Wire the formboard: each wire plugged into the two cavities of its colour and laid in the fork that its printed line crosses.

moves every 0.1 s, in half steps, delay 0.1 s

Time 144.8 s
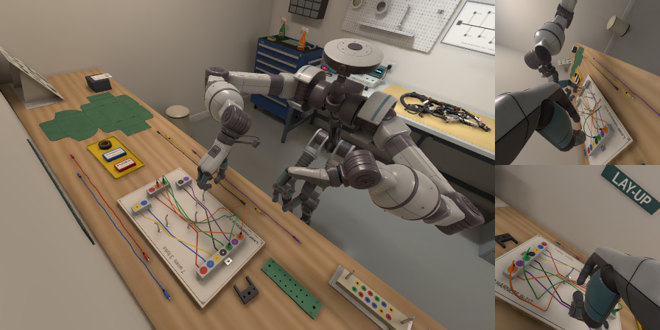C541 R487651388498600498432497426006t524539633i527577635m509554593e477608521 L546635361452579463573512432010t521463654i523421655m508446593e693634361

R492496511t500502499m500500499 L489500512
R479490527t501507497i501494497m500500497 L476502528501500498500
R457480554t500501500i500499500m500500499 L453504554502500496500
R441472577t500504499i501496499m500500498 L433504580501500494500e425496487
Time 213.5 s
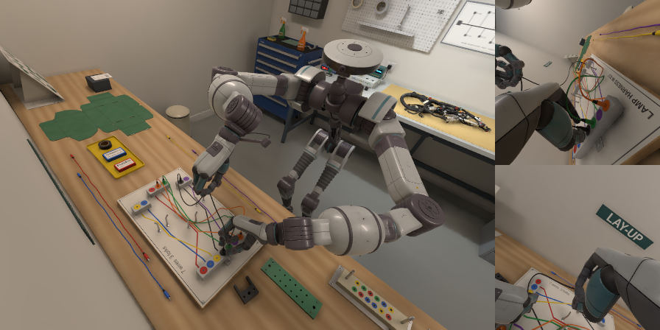C541 R488627359490599490433486427000t524551634i528565635m509556579e487598496 L505671340445578472571526434009t521463653i523421654m508446593e661637360

L508482506
L516474517i500501501
L533454531e540470494
L547432543e556456493
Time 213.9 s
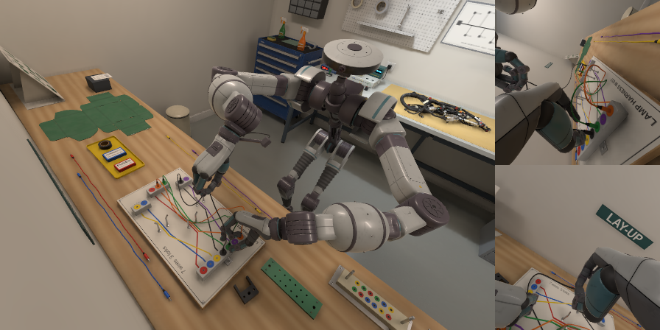C541 R487627359490599490433486427000t524551634i528565635m509556579e487598496 L508666343445578472571526434011t522464653i523420655m508446593e665634359

L564410537e565448494
L574406523e572452497
L588414497499500497500e574458501
L598428473494500494500e579464506
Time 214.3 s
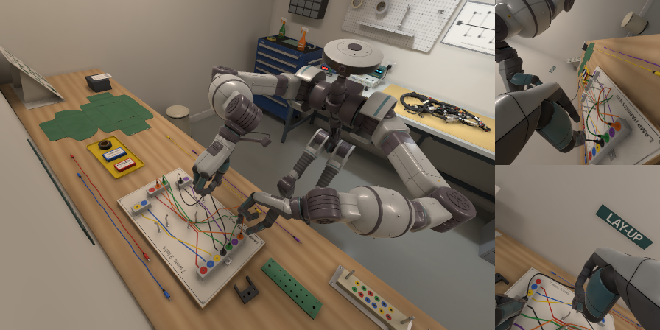C541 R488627360490599490433486427000t524551634i528565635m509556579e487598496 L523647348445578470571525434010t522464653i523421655m508446593e680624358

L605444456491500491500e581468509
L606458450490500490500e571474511
L592470454491500491500e560484511
L575476461493500492500e551486511
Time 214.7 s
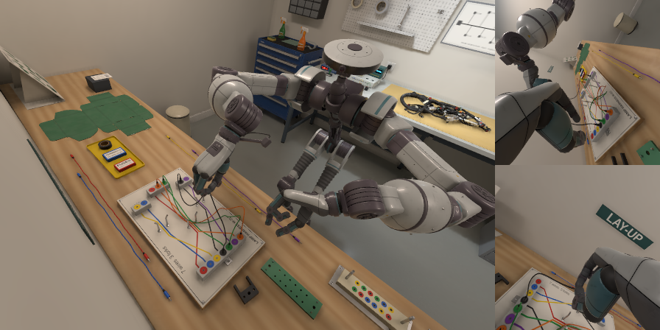C541 R488627359490599490433486427000t524551634i528565635m509556579e487598496 L544637339449579465573517433010t522464653i523421655m508446593e696619361

L552486471495500493500
L531492480
L514496491499500497500
hold
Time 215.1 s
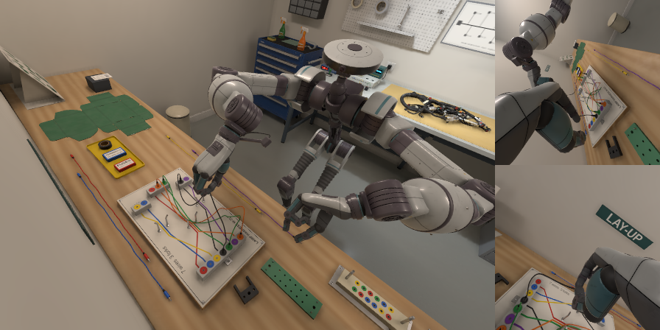C541 R487627359490599490433486427000t524551634i528565635m509556579e487598496 L552635334452579463573513433010t522464653i523421655m508446593e701618362

hold
R503502499
R515508497501500498500
R536516492504500497500
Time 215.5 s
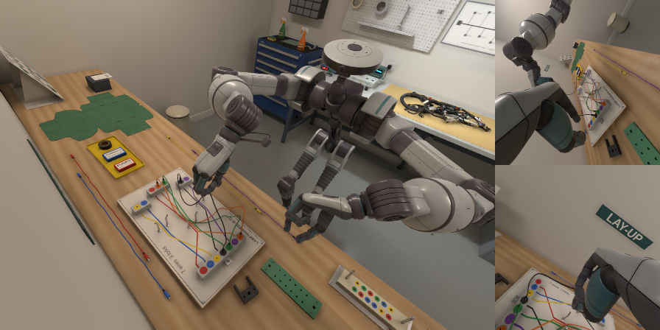C541 R489627359491599490433486427000t524551634i528565635m509556579e487598496 L552635334452579463573512433010t522464653i523421655m508446593e701618362

R568530484505500496500
R595542478507500495500
R610550477508500493500 L501502498
R603548480508500493500
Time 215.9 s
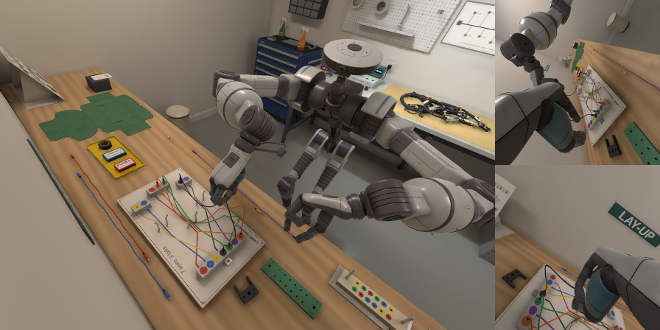C541 R506635356495600494432492427000t524551634i528565635m509556579e492600488 L552635334452579463573512433010t522464653i523421655m508446593e701618362

R559552500506500494500
R509554521
R470552539502500496500
R455548542
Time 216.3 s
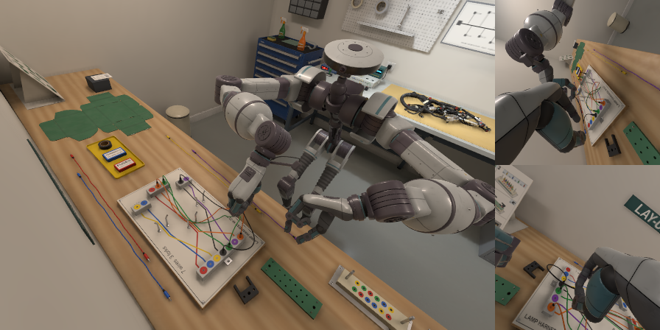C541 R512646358497600497432496427000t524551634i528565635m509556579e491605488 L552635334452579463573513433010t522464653i523421655m508446593e701618362

R448546538
R447548526
R439544499
R430542474
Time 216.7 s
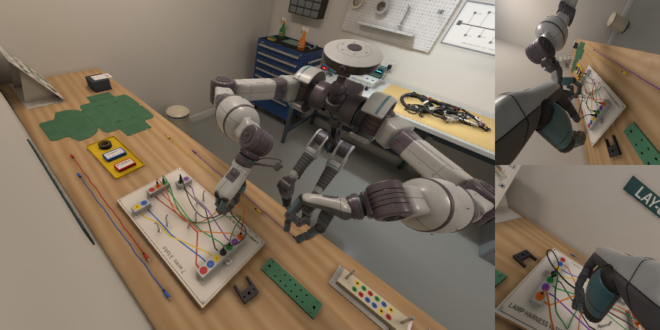C541 R501655364498600497432497427000t524551634i528565635m509556579e486610496 L552635334452579463573512433010t522464653i523421655m508446593e701618362

R424538455
R422536451
R416536458
R409536467
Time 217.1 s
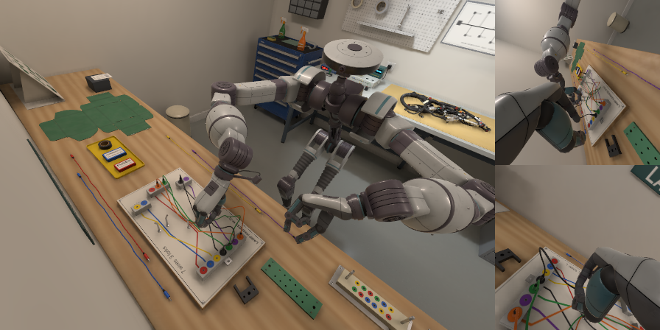C541 R484663355498600498432498427000t524551634i528565635m509556579e489615491 L552635334452579463573512433010t522464653i523421655m508446593e701618362

R395540480
R387544492
R401548499
R428550500
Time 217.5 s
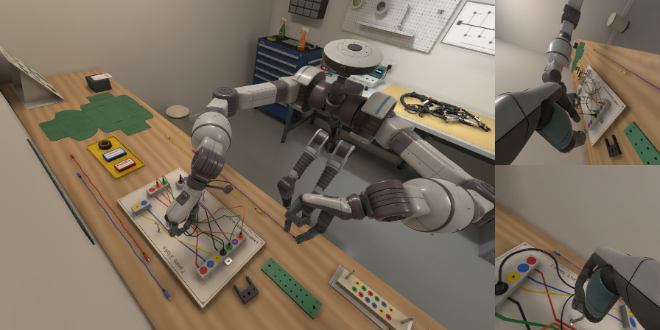C541 R463672352498600498432497427000t524551634i528565635m509556579e490620489 L552635334452579463573512433010t522464653i523421655m508446593e701618362

R457554500
R476554498
R489534499
R497514501
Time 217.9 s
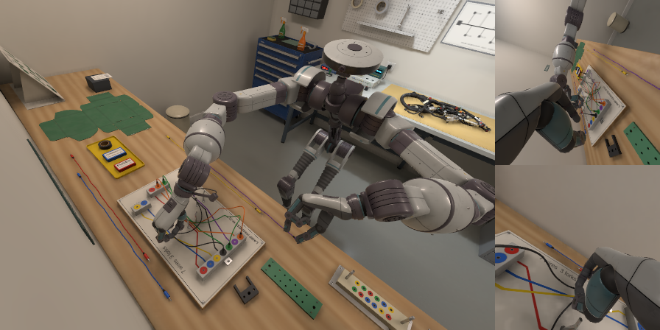C541 R457682352498600498432497427000t524551634i528565635m509556579e491625488 L552635334452579463573512433010t522464653i523421655m508446593e701618362

hold
R500498500
R498502499
R498514499
